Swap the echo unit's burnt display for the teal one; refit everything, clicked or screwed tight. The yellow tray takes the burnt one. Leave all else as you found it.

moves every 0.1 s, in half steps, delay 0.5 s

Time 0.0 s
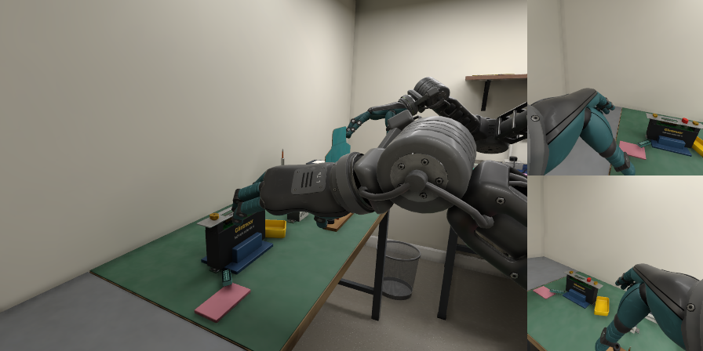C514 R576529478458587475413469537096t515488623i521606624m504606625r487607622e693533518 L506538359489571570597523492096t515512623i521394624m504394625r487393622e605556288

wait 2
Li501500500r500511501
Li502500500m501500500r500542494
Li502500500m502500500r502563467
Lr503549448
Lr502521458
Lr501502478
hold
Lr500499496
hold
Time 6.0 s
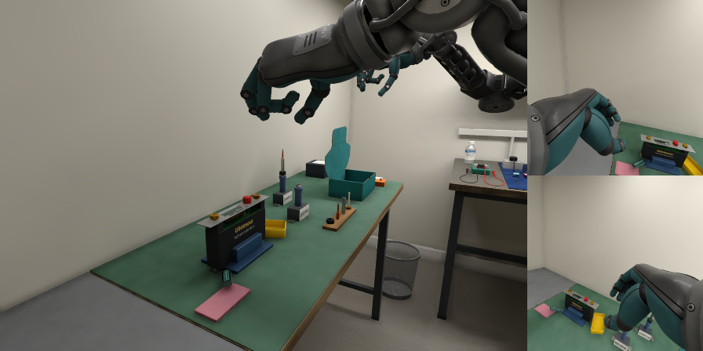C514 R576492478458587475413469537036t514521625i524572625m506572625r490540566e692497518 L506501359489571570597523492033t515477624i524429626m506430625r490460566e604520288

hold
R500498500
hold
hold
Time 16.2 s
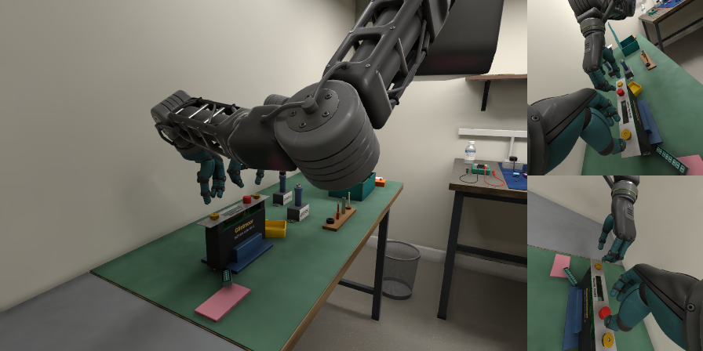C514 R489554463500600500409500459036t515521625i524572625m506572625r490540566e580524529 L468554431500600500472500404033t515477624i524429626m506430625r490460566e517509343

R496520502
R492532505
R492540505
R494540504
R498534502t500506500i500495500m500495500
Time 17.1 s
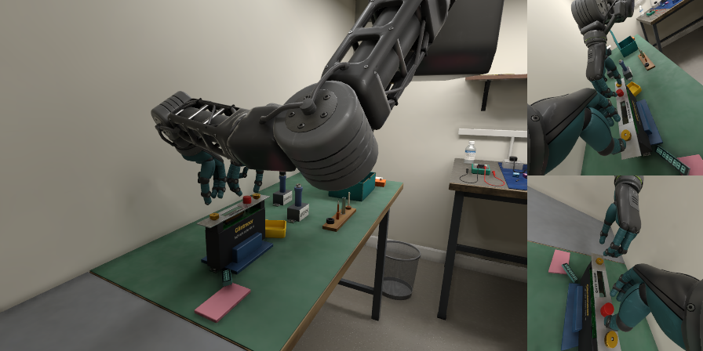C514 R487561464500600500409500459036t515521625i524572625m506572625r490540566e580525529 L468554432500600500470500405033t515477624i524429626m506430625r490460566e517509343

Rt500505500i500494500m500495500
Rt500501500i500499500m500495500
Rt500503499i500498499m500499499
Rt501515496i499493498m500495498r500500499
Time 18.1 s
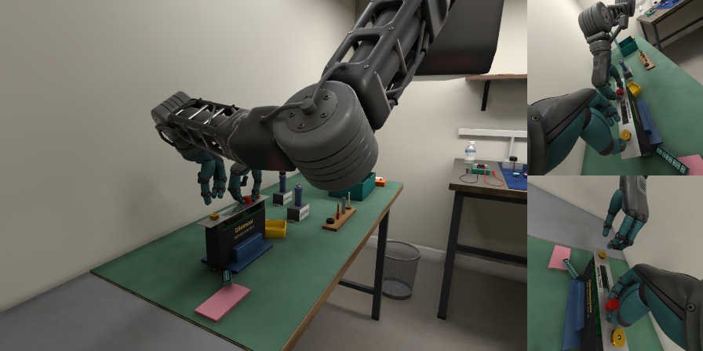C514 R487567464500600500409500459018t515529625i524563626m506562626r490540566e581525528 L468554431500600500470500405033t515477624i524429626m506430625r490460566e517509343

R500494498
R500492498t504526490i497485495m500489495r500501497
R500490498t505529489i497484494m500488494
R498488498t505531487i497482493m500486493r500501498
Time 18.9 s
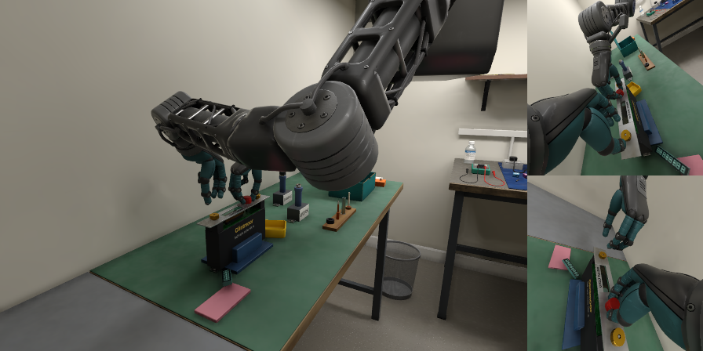C514 R487567464500600500409500459014t514532624i524563626m506560625r490541558e582525528 L468554432500600500470500405033t515477624i524429626m506430625r490460566e517509343

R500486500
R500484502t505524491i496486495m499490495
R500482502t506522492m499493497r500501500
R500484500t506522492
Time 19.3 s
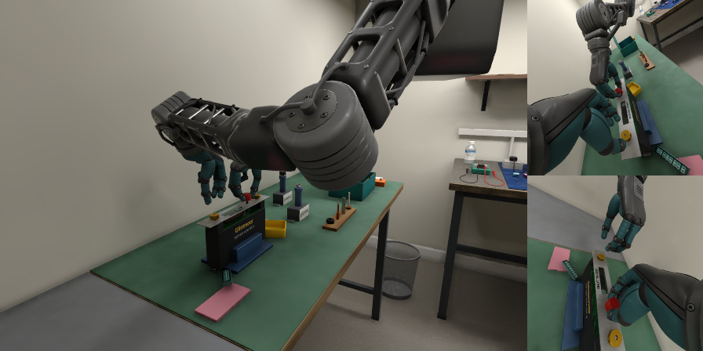C514 R487564464500600500409500459014t514532624i525562626m507560625r490542556e581525529 L468554432500600500470500405033t515477624i524429626m506430625r490460566e517509343

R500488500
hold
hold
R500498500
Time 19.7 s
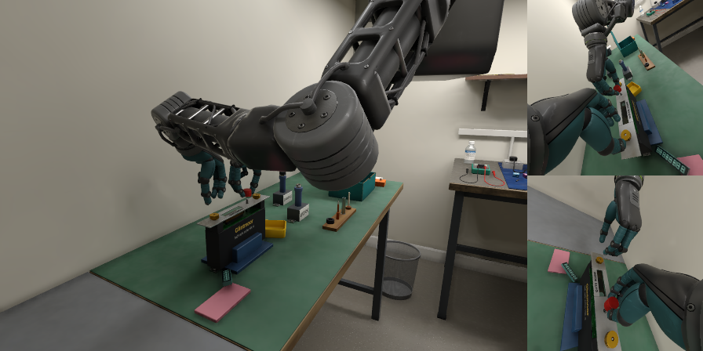C514 R487561464500600499409500459012t513533624i525563626m507558624r490543556e581525529 L468554431500600500470500405033t515477624i524429626m506430625r490460566e517509343

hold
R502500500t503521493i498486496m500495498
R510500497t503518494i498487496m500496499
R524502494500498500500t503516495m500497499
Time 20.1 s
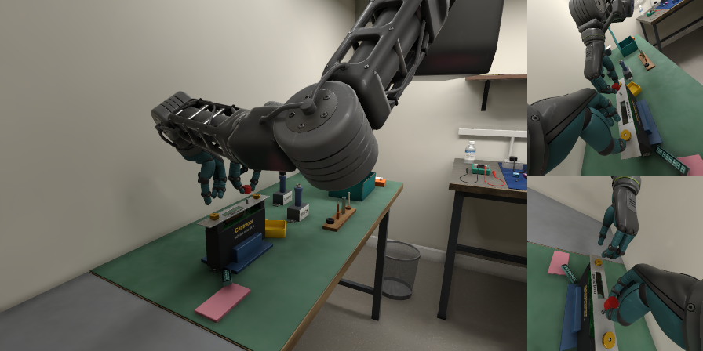C514 R487559464500600500409500459013t516533624i524564626m506558624r490544556e580524529 L468554431500600500470500405033t515477624i524429626m506430625r490460566e517509343

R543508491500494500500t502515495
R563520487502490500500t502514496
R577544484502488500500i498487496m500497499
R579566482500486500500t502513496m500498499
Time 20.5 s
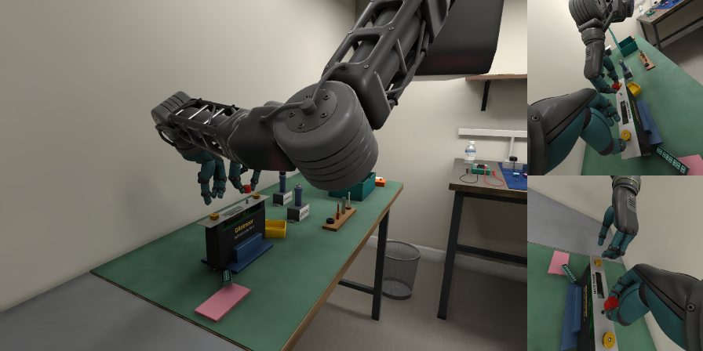C514 R487559464500600500409500459013t516533624i524564626m506558625r490544556e580524529 L468554431500600500470500405033t515477624i524429626m506430625r490460566e517509343

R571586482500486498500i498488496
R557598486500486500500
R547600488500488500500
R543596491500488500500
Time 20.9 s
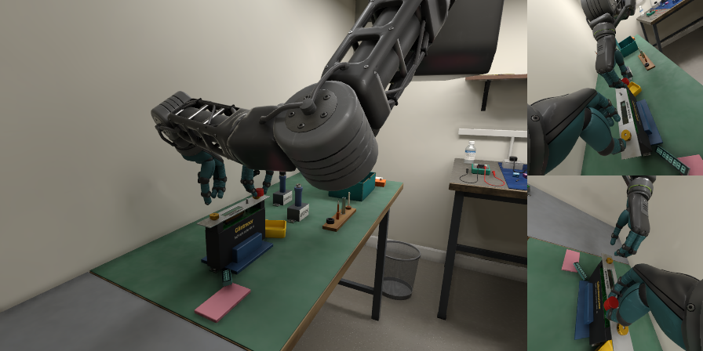C514 R498561462500600500411500454014t516532625i524564626m506559625r490544556e586525531 L468554432500600500470500405033t515477624i524429626m506430625r490460566e517509343

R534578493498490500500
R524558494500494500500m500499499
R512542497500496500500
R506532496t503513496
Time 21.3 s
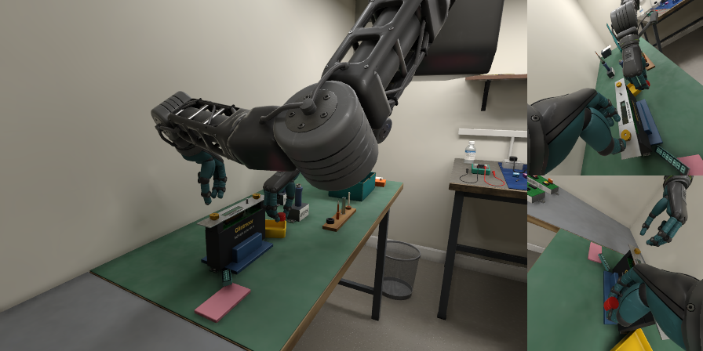C514 R512580458500600500416500445014t515532625i524563626m506559625r490544556e597525533 L468554431500600500470500405033t515477624i524429626m506430625r490460566e517509343

R500524500
R500520500t502510498i498492498m500499500
Rt501503499i499497499
R500502500t500499500i500501500m500501500
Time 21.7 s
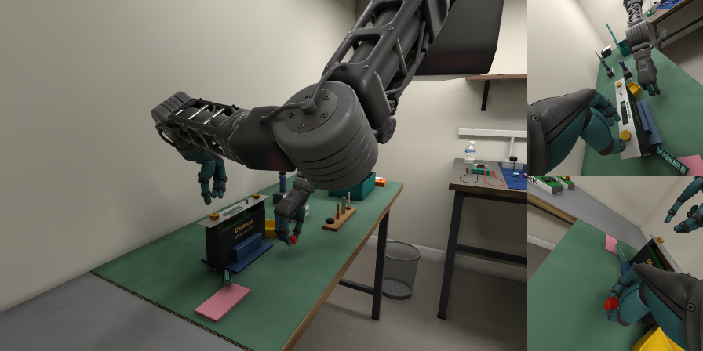C514 R518596457500600500420500441014t515532625i524563626m506559625r490544556e601525532 L468554432500600500470500405033t515477624i524429626m506430625r490460566e517509343

Rt500497500i500503500m500503500
Rt500496500i500505500m500506500
Rt500490499i500510499m500512500r500498504
Rt500492499i500506499r500497506
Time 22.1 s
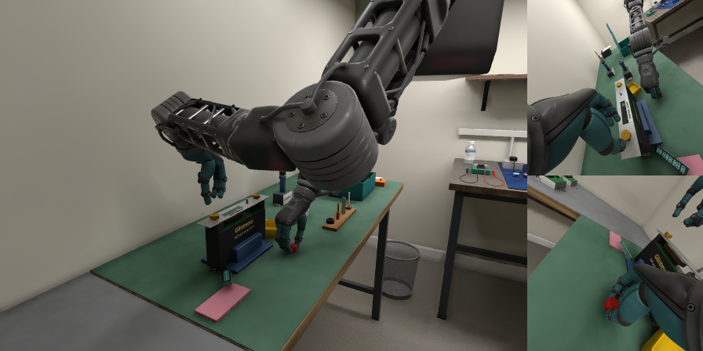C514 R519601457500600500420500440015t515531625i524564626m506559625r490544556e601526530 L468554431500600500470500405033t515477624i524429626m506430625r490460566e517509343

Rt500495500r500497507
Rt500499500i499499500r500499505
Rr500500504
hold
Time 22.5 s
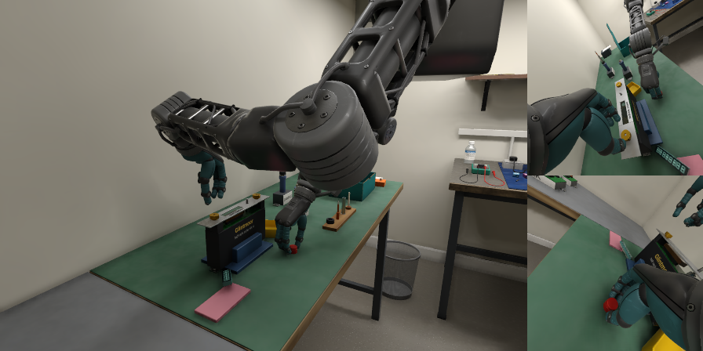C514 R519601457500600500420500440023t515527625i524568626m506564625r490544556e601526530 L468554431500600500470500405033t515477624i524429626m506430625r490460566e517509343

R500498500
R500496500
R500496500
hold
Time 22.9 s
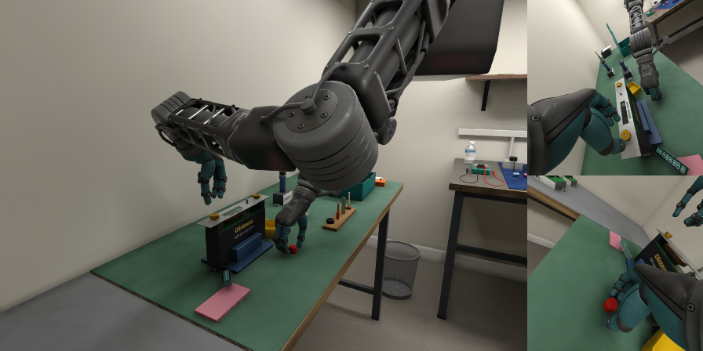C514 R519601457500600500420500440036t515521624i524573625m506572625r490540564e601526530 L468554431500600500470500405033t515477624i524429626m506430625r490460566e517509343

hold
hold
R500490500t500502500i500499500 L500500500500506500500
R500478500t501509498i500496499m500497499r500500499 L500502502500514500500
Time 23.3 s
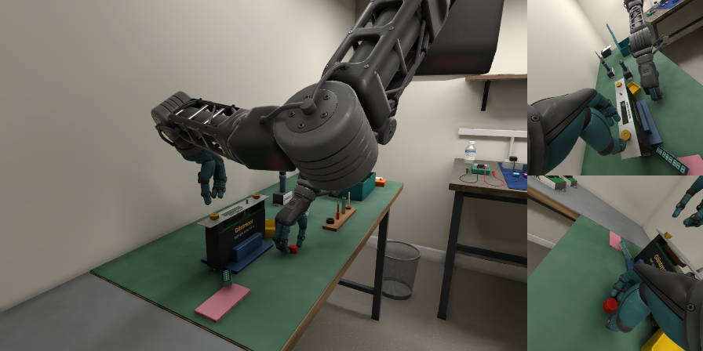C514 R519600457500600500420500440036t515521624i523572625m506572625r490540566e601526530 L468554431500600500470500405033t515477624i524429626m506430625r490460566e517509343

R498460502500504500500t500503500i500498500m500499500r500499500 L500504502500526500500
R496448504500512500500t501509498i500495499m500496499r500500498 L498506502500540500500
R490442507500524500500t500500501i500499500m500500501r500500501e519502490 L500508504500554500500
R487442509500538500500t500495501i500502500e528508474 L500508506500562500500
R483436511500552500500i500503501e536514453 L500508504500566500500
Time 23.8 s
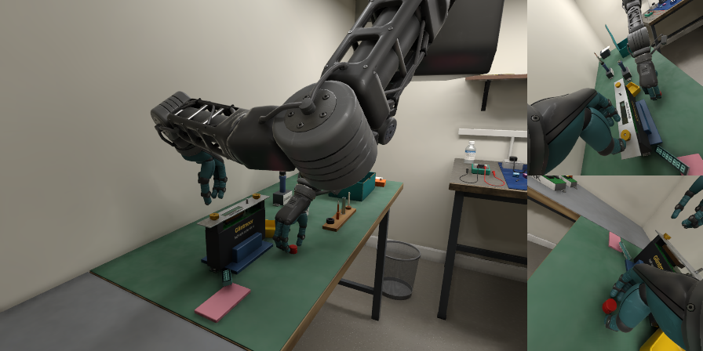C514 R519599457500600500420500440034t515522624i523572625m506572625r490540566e601526531 L469554431500600500467500406033t515477624i524429626m506430625r490460566e517509343

R481432512500560500500 L500508502500568500500
R479428516500564500500 L498508504498566500500
R477430518502566500500 L498508504498564500500
R473436520502566500500e498514420 L500508504500556500500
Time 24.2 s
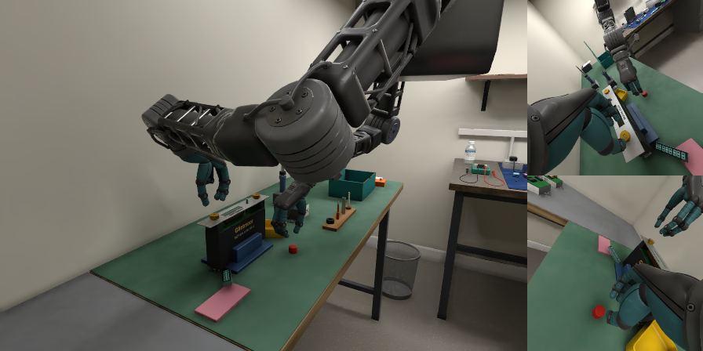C514 R517588458500600500413500450025t516528623i523568625m506570625r490540565e604525531 L469556432500600500439500421033t515477624i524429626m506430625r490460566e512508349

R467444519502564498500e466512447 L500506502500544500500
R460454525502564500500e434510477 L498504502500530500500e481482520
R454464530502564500500e419508490 L498502504500522500500
R450480532500562500500e428506476 L498504500500524500500e479478510
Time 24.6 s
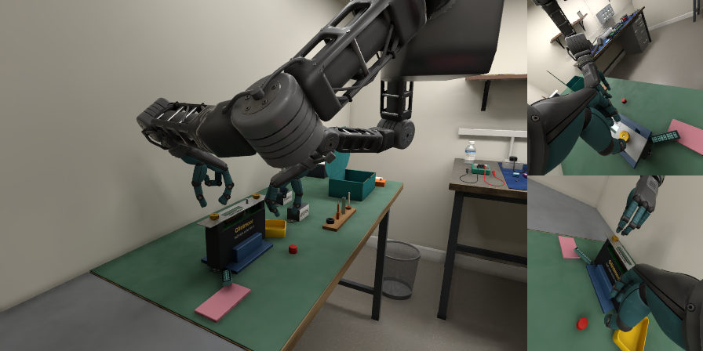C514 R513573461500600499400500492032t515523624i523570625m506570625r490540566e611529519 L468558433500600500409500459033t515477624i524429626m506430625r490460566e504506360

R448492532500556500500 L500508502500530500500e475472514
R454502528500546500500 L498510502500538500500e473468520
R466508523500534500500 L500514502500542500500e478476526
R479518516502520500500 L502520502500534500500
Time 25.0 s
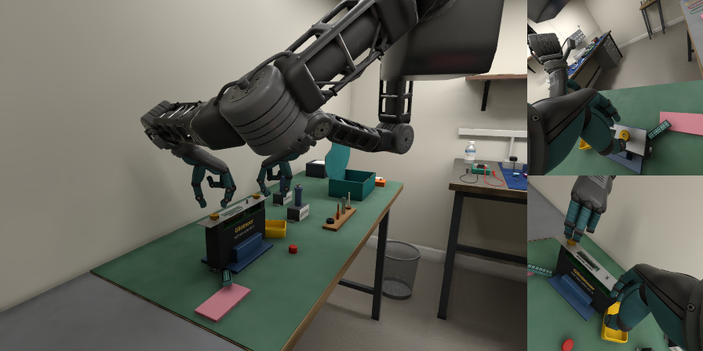C514 R506562466500600500408500539033t515523624i523570625m506570625r490540566e605531507 L468559434500600500401500488033t515477624i524429626m506430625r490460566e499502367

R490526507502510500500t500505500i500495500m500495500 L502524502500522500500t500495500i500505500m500505500
R496526502500504500500 L502524502
R498522500t500505500i500494500m500495500 L500522500t500495500i500506500m500505500
R500512500t500504500i500494500m500495500 L500514500t500495500i500506500m500505500
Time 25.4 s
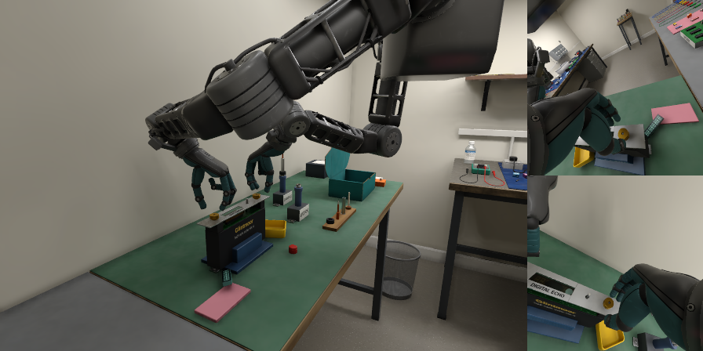C514 R496561472500600499429500571033t515523624i523570625m506570625r490540566e592532500 L468561434500600500401500512033t515477624i524429626m506430625r490460566e494497370

Rt500504500i500494500m500495500 Lt500496500i500506500m500505500
Rt500504500i500494500m500495500 Lt500496500i500501500m500505500
Rt499499500i500500499m500495500 Lt500501500m500506500
Rt500504499i499496499m500498499 Lt500492498i499506498m500504498r500500499
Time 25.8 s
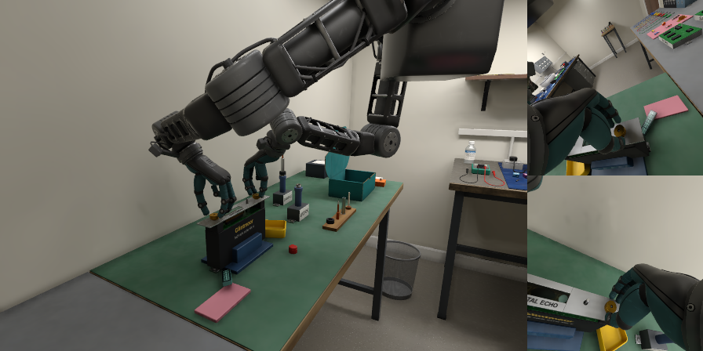C514 R494566474500600500435500576024t515527624i523566626m506566625r490540566e590532497 L468565434500600500403500526024t515473624i524434626m506434625r490460566e493496374

Rt501513496i499492497m500495497r500500498 Lt501486495i499510497m500506496r500500497
R500500498500496500500t502520494i498488497m499492496r500500497 L498500500500496500500t501481493i498512496m500508495
R500500498500476500500t501515496i499491497m500494497r500500497e504500532 L500500500500476500500t501485495i498509497m500506497r500500497
R498500498500450500500t501514496r500500497e498494580 L500500498500450500500t501486496r500500497
